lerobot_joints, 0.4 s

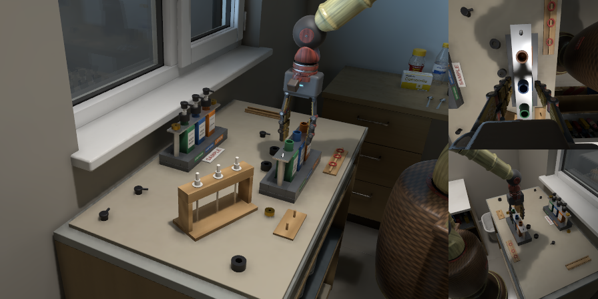R joints -28 -5 30 109 1 46 95, 418 211 147, 0 1 -100, -92 -39 0, 56. Torso joints 165. Base. Camera -242 1075 655, 66 -59 -47, -66 -75 3
{"j1.pos": -28.1, "j2.pos": -5.3, "j3.pos": 30.0, "j4.pos": 109.4, "j5.pos": 0.7, "j6.pos": 45.5, "j7.pos": 94.9, "grip.pos": 42, "t1.pos": 164.5, "forward.pos": 0.0, "left.pos": 0.0, "turn_left.pos": 0.0}

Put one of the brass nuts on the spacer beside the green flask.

{"j1.pos": -28.1, "j2.pos": -6.4, "j3.pos": 28.9, "j4.pos": 109.3, "j5.pos": 0.7, "j6.pos": 47.7, "j7.pos": 95.0, "grip.pos": 43, "t1.pos": 164.6, "forward.pos": 0.0, "left.pos": 0.0, "turn_left.pos": 0.0}
